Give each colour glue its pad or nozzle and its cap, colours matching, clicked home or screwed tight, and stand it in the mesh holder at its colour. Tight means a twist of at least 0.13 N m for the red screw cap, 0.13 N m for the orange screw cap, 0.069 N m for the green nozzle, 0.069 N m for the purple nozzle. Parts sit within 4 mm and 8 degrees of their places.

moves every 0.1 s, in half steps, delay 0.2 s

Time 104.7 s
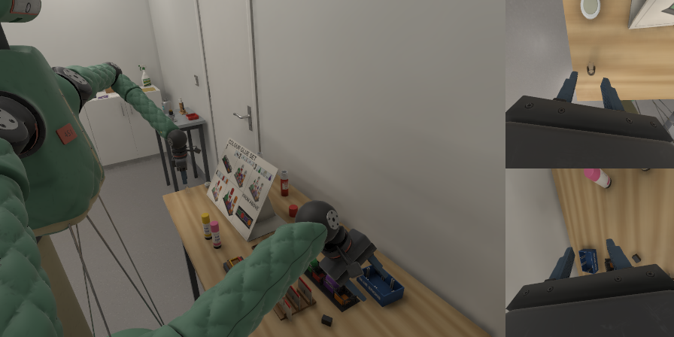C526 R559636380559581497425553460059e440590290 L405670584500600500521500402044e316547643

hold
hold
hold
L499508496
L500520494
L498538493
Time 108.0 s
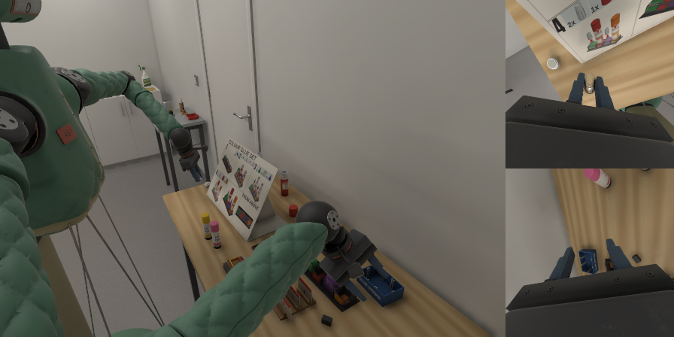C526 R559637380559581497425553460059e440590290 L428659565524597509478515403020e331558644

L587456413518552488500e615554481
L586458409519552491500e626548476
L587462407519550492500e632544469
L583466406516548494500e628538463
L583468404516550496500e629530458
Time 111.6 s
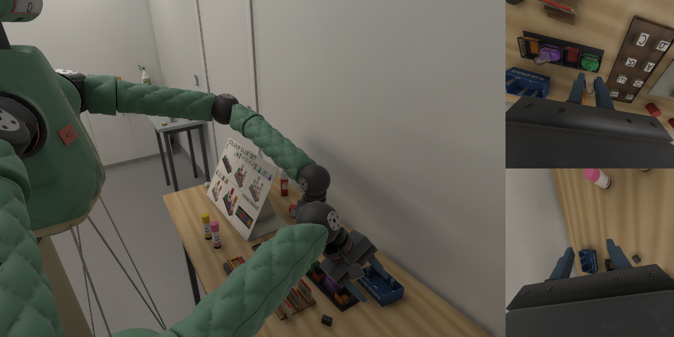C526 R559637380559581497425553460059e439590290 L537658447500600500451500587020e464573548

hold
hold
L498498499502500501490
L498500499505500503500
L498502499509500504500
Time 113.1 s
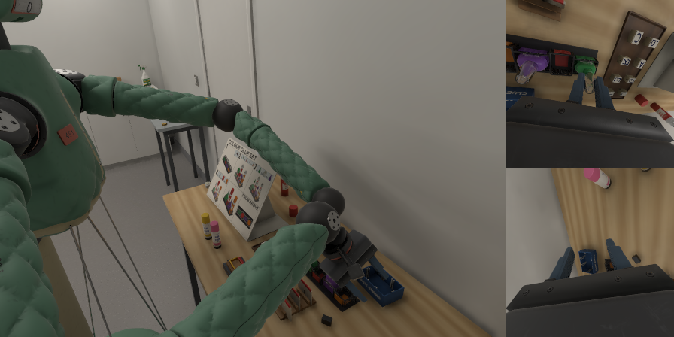C526 R559637380559581497425553460059e440590290 L537668446487596525453472584020e468574528

L498502501
hold
L497498503
L495498505
L494498507496500499500
L497498505486500492500
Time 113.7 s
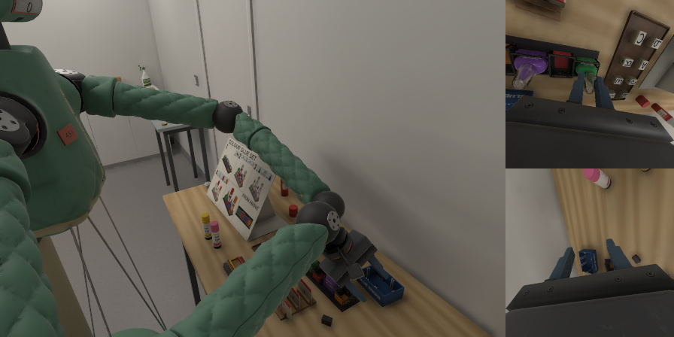C526 R559637380559581497425553460059e439590290 L537669446487596526453471584020e468575527

L497500505471500486500
L497500503463500482500
L497500503465500484500
L498500499476500489500
L499502498
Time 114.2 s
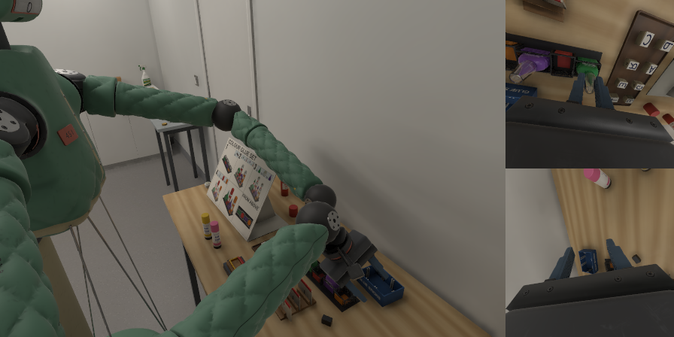C526 R559637380559581497425553460059e440590290 L537670447497600507452493587020e464578543

hold
hold
hold
hold
hold
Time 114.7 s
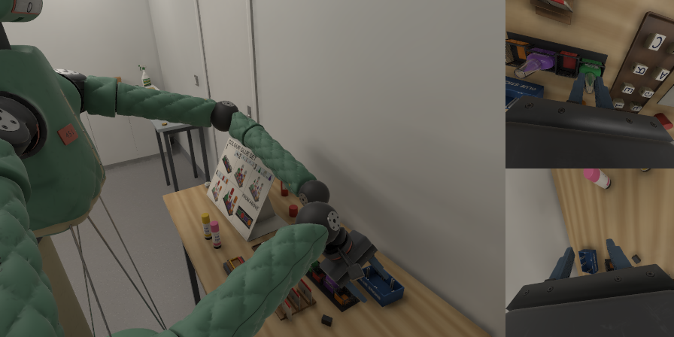C526 R559637379559581497425553460059e439590290 L537671447500600500452500587020e463579545

L498500501
L498504501
L498508501
L498508501
L498510501
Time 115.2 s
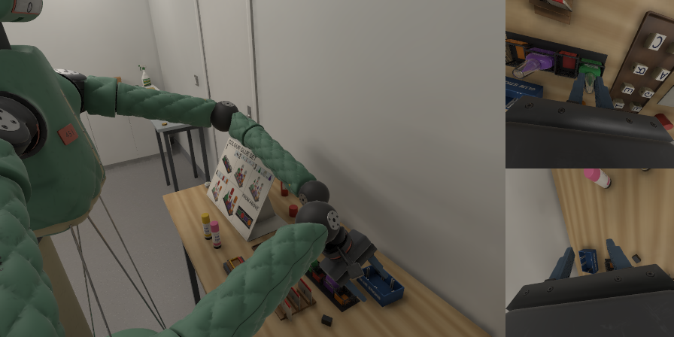C526 R559637380559581497425553460059e440590290 L537671447500600500452500587020e463580545

L498514501
L498518501
L498522501
L498526501
L499498502
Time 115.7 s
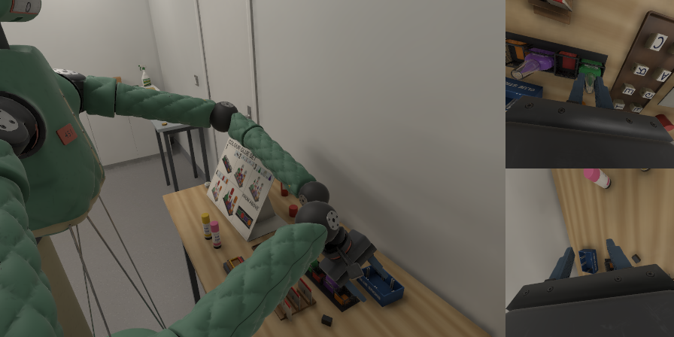C526 R559636380559581497425553460059e440590290 L537672447500600500452500587020e463580544

L498498501
hold
hold
hold
hold
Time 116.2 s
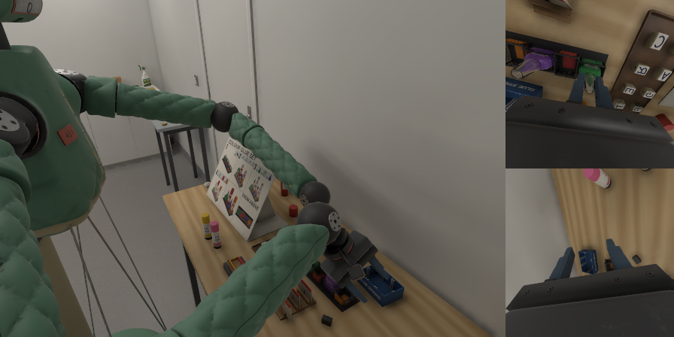C526 R560637380558581497425552460059e440590290 L537672447500600500451500587020e463580544

hold
hold
L496496501500492500500
L494496500500486500510
hold
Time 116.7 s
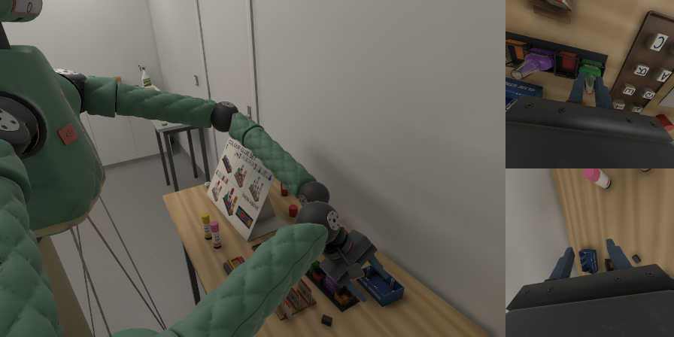C526 R559637380559581497425553460059e440590290 L537672447500600500450500587020e463580545

hold
L497496503
L497494503
L498484501
L498470501
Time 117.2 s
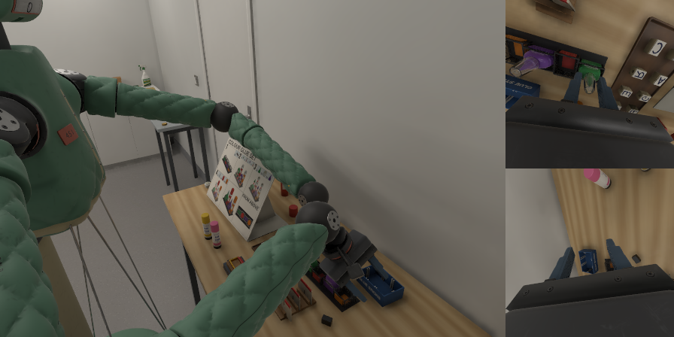C526 R559637380559581497425553460059e439590290 L536672447500600500446500584030e463580545

L498450501
L497434503501498498500
L501430513499494496500
L505436526500488494500
L511440553499474489500
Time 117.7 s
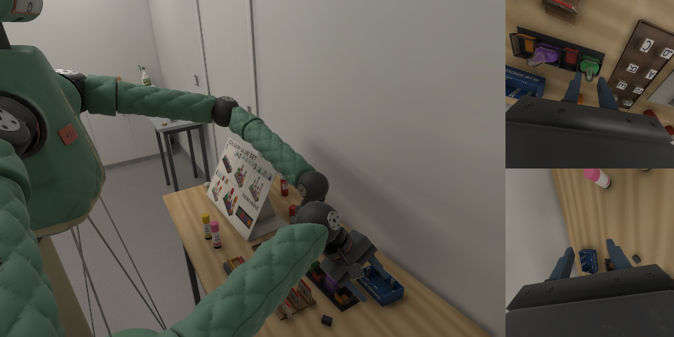C526 R559637380559581497425553460059e439590290 L537660448501600500445501583030e464574549

L519434577497460481500
L526432598494452476500
L526432604491450473500
L525436608488448474500
L523440609488446474530
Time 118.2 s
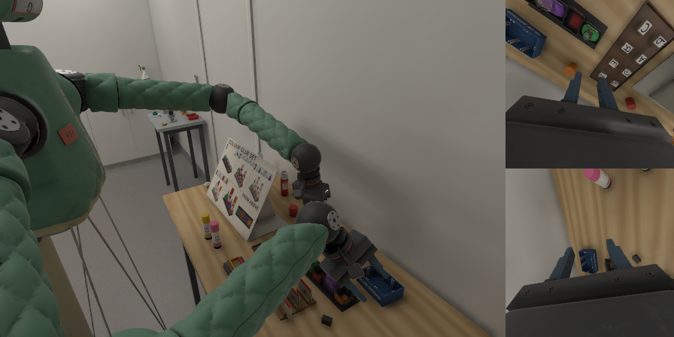C526 R559637380559581497425553460059e439590290 L542644467519598499421515560030e458565569

L517446614486444476500
L508456618483446477500
L496466625482446481500
L485474628482448483500
L476484628481448485500
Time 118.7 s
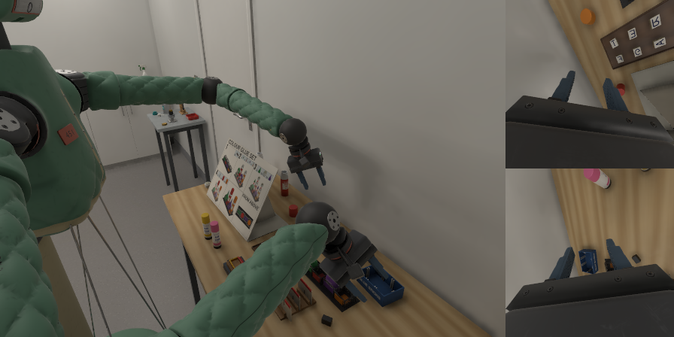C526 R559637380559581497425553460059e439590290 L546632496538592501409538514060e443563593

L471492627483450487500
L467498626482452489500
L462504622484454492500
L455510623484456492500e420514560
L453512624484456492500e419512555
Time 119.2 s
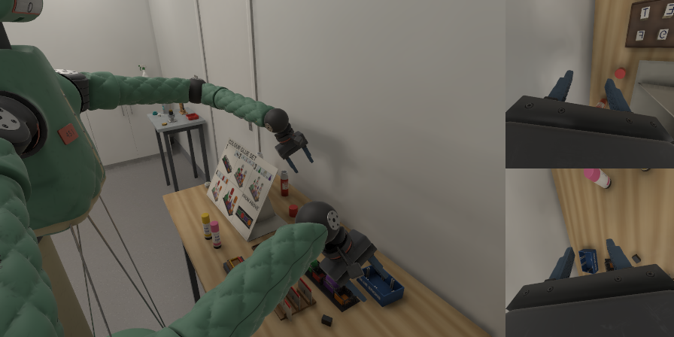C526 R559637380559581497425553460059e439590290 L539630529547588505417546468060e421567613

L450514619483458493500e421512549
L446520618485458494500e420514545
L446520620485460494500e416510544
L446520618483460493500e417506540
L444520618483460493500
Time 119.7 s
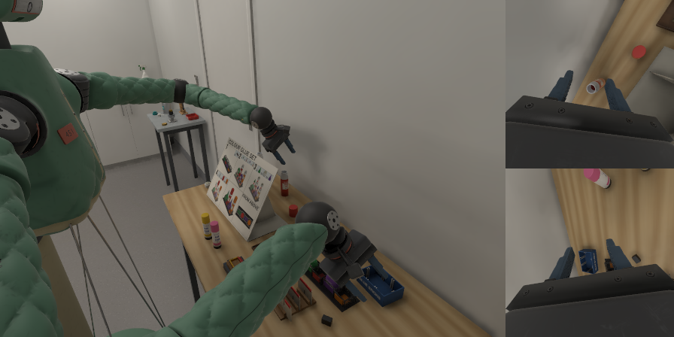C526 R559637380559581497425553460059e439590290 L527634557550586511437544436060e402569626

L443520615483460493500
L441518615482462491500
L438518616480462491500
L437516612480464491500e419484524
R498498499 L433518613477464492500
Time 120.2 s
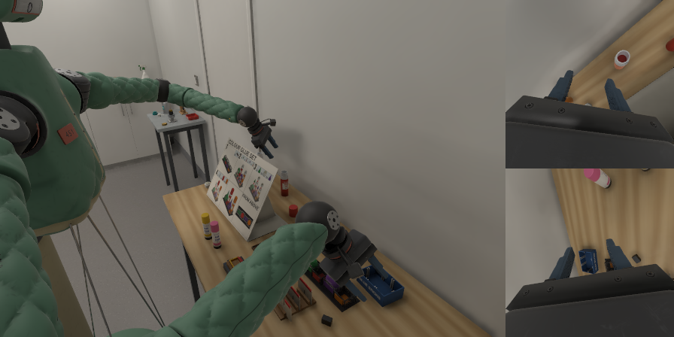C526 R559636380559581497425553460059e439590290 L513640587551585514466535413060e377569636

L431514604473468491500
L424514600471470492500
L426510592469474492500
L432510577471478492500
L454512556479484494500
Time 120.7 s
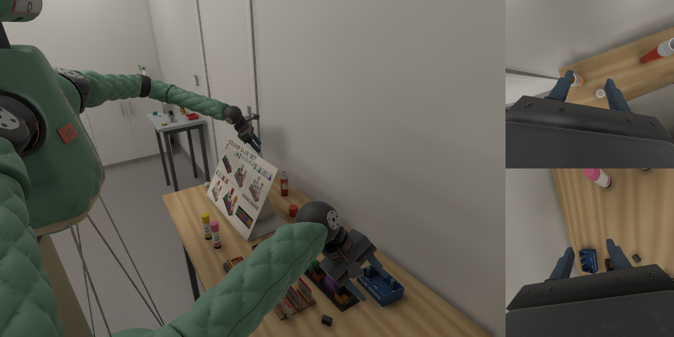C526 R559636380559581497425553460059e439590290 L496644614553584510496515401060e352563643

L474516537486490496500
L496520515492496498500
L507520504
L509510496
L503500497
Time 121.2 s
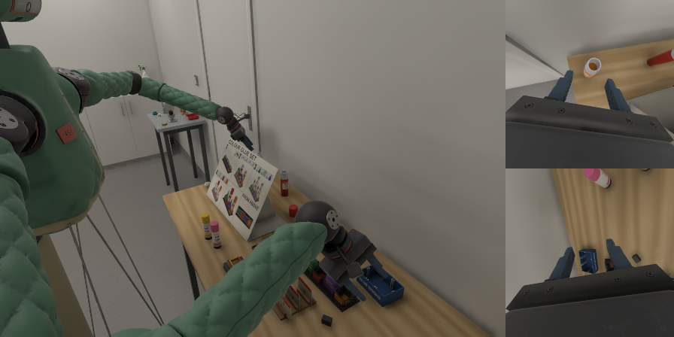C526 R559637380559581497425553460059e440590290 L488650626556583503507499400060e340559644

hold
hold
hold
hold
L501498496
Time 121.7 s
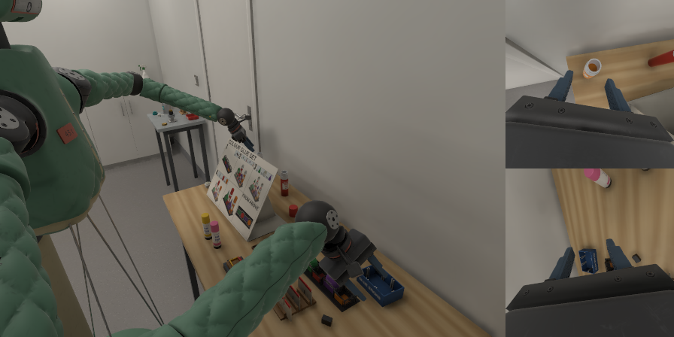C526 R559636380559581497425553460059e439590290 L488650626556583503507500400060e340560644

L502496494
L500496494
hold
hold
L499496498
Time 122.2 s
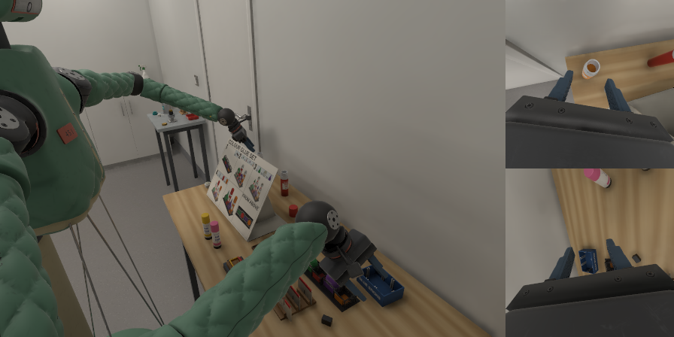C526 R559636380559581497425553460059e439590290 L489650625556583503507500400060e341560644

hold
L505506497
L512518495500498500500
L522534494
L533546494e556532492
L533550499501500502500
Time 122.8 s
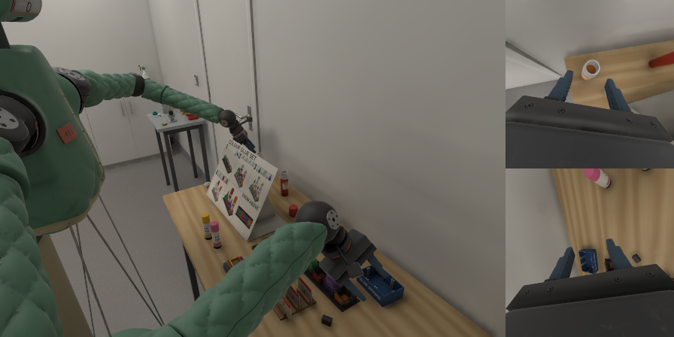C526 R559636380559581497425553460059e439590290 L491653625556583504507499400060e343561644

L527540499
L517530498
L509516498
L504504499501500498500
L501500498
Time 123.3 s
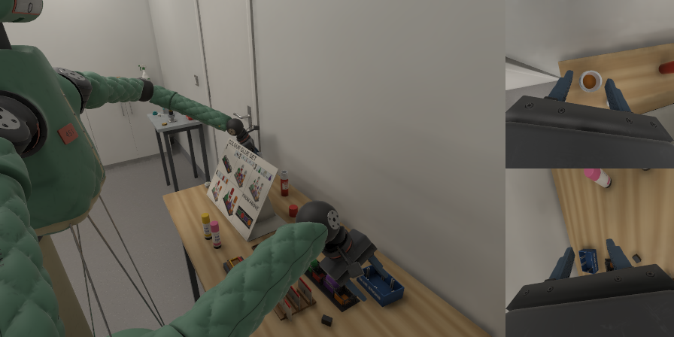C526 R559637380559581497425553460059e439590290 L498665624555584504507500400060e353568642

hold
L498496499500500500473
hold
hold
L499496498
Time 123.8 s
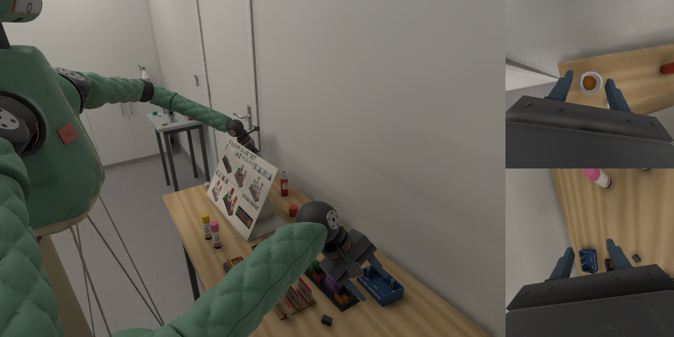C526 R559637380559581497425553460059e439590290 L499665625555583504507500400047e353568642

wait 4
L496496499
hold
hold
hold
L499484498
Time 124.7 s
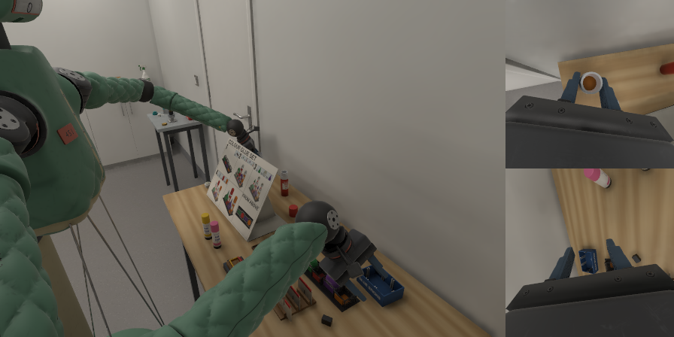C526 R559636380559581497425553460059e439590290 L498665625555583504507500400035e353568642

L499468498
L499442498
L499424496
L506416479500502500500
L514416454500504500500
L525422422500506500500
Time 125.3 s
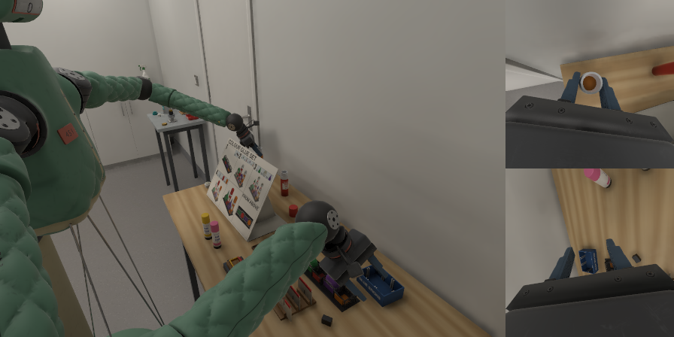C526 R559636380559581497425553460059e439590290 L498656625555583504507500400035e350565642

L535426400500508500500e553500493
L541432383500510500500
L539440382500510500500
L538448380500512500500
L538452373500512500500
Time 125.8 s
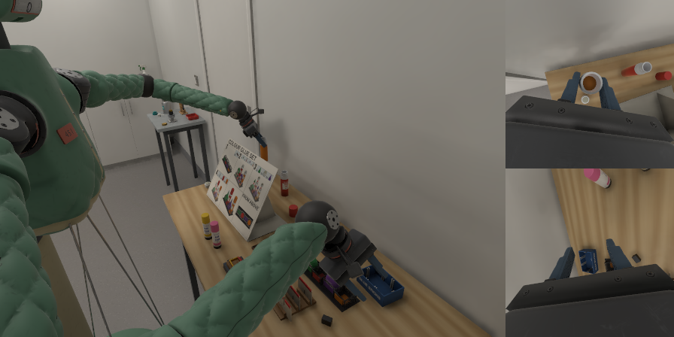C526 R559637380559581497425553460059e440590290 L507636602555584500501500400035e360564641

L537462375500510500500e587522475
L539466370501510498500e595518471
L538472371501510498500
L537478369500512500500
L535482369500512500500
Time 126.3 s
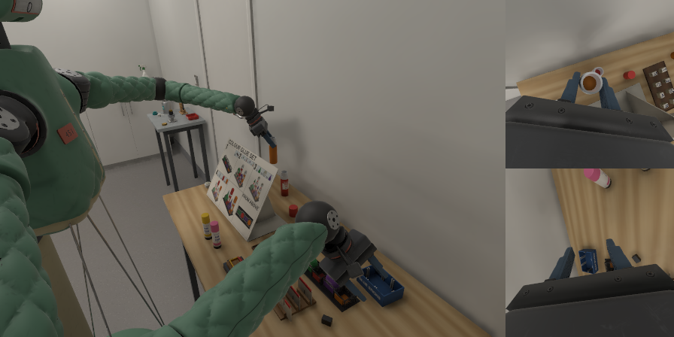C526 R559637380559581497425553460059e439590290 L517626570555583495491500400035e380568636

L534484370498510499500e600526450
L533486368498510499500e604520445
L535488369500510500500e605520439
L535492369500512500500e603524432
L534494370500510500500e600524427
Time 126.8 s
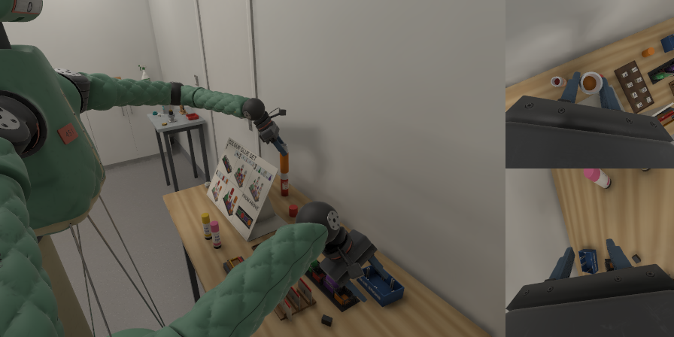C526 R559637380559581497425553460059e439590290 L527622536554583490482500402035e404573624

L532494370501510498500e597522422
L533496368501510498500e596520418
L532496372498510499500e591518414
L530498369498512499500e589518408
L530500371500512500500e583518404
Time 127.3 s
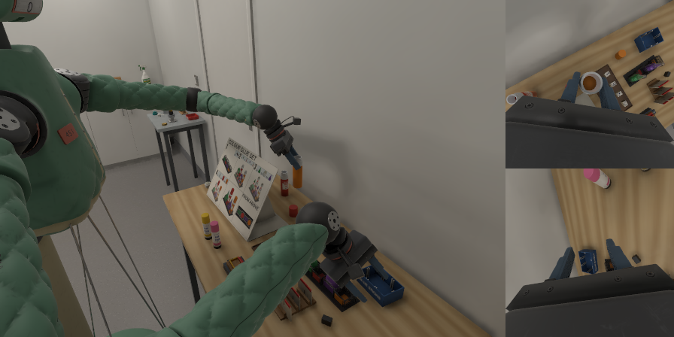C526 R559637380559581497425553460059e439590290 L536622502553583485473501404035e427578605

L529502373500510500500e580514401
L530502369498510499500e578516394
L530502371499510498500e572512393
L527506373501510498500
L528508371501510498500
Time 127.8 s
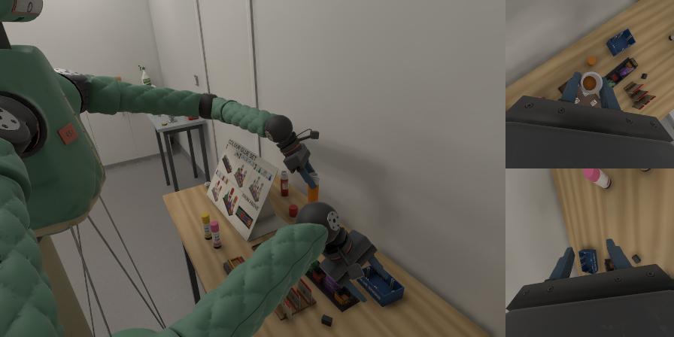C526 R559637380559581497425553460059e439590290 L545623469551584480464500407035e446581581

L528514371500512500500
L525518374498512499500
L523526374498512499500
L523536380498510499500e537516377
L519548395501508498500
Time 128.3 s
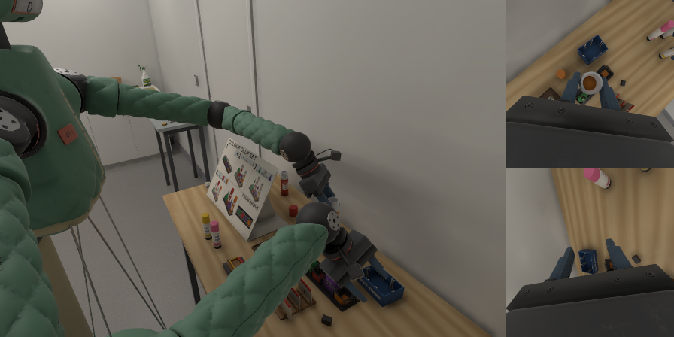C526 R559637380559581497425553460059e439590290 L552627438549584476456500410035e457583559

L515558421501508498500
L506570454
L502572486
L498560501
L497536503
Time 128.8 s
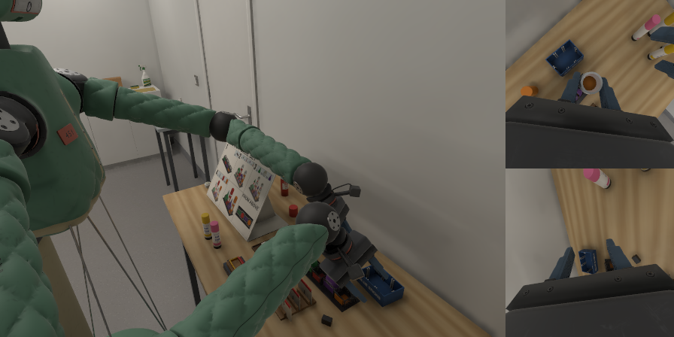C526 R559637380559581497425553460059e440590290 L557643413547584472449500414035e462590535

L495514503
hold
L498496501
hold
L498498501
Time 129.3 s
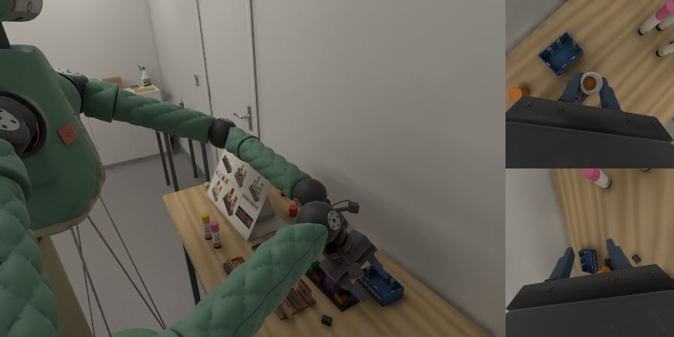C526 R559637380559581497425553460059e439590290 L557651414548583472449500414035e461593535

L497504503
L495514505
L495532503
L496546501
L496546501
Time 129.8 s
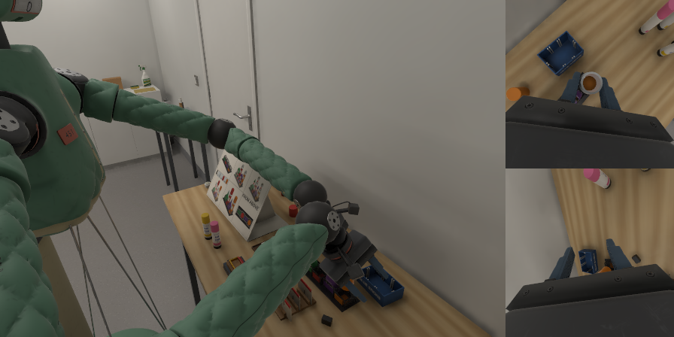C526 R559637380559581497425553460059e440590290 L557653414548583472449500414035e460595534

L497540503
L497542503
L501536502
L501524502
hold
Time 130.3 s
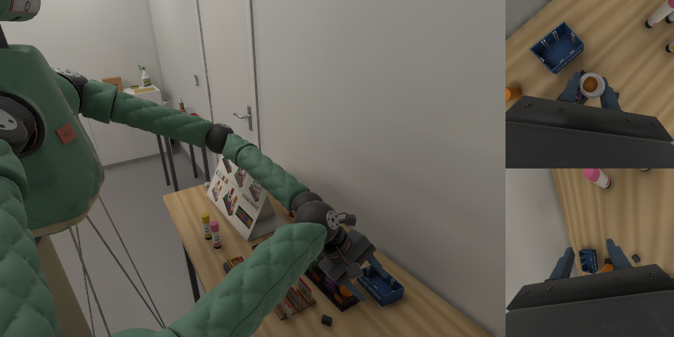C526 R559636380559581497425553460059e440590290 L557661414549583472449501414036e458599533

hold
hold
L497498503
L497488503
L497466503
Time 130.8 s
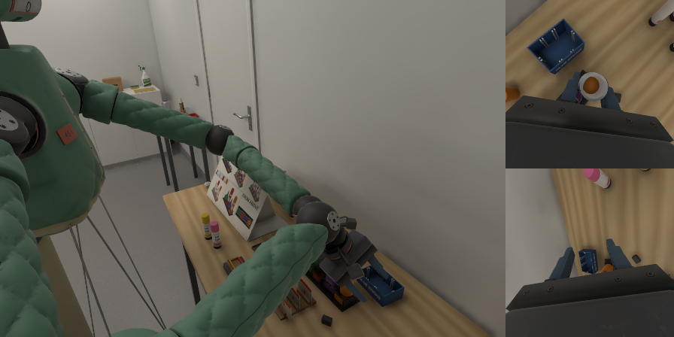C526 R559637380559581497425553460059e440590290 L557663414548583472449501414036e458599532

L498446501
L498442501
L496452501
L498464501
L498474501
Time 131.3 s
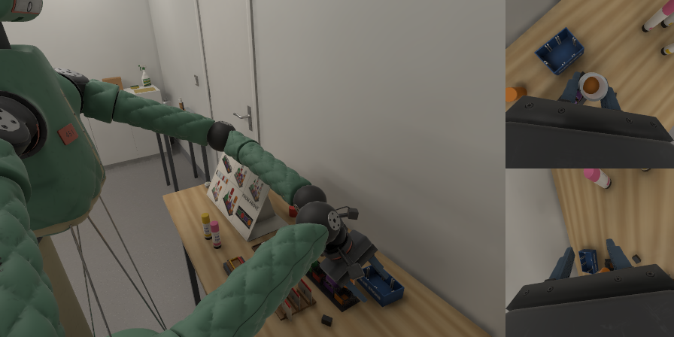C526 R559637380559581497425553460059e439590290 L557653414548583472449500414035e460595535

hold
L498494501
hold
hold
hold
hold
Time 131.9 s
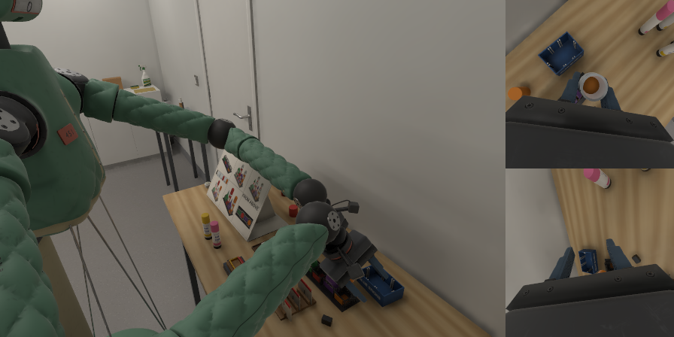C526 R559637380559581497425553460059e440590290 L557651414548583472449500414035e460594535

L497496503
L497496505
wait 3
L496502499501500504500
L495510497502500507500
L495528495502500507500
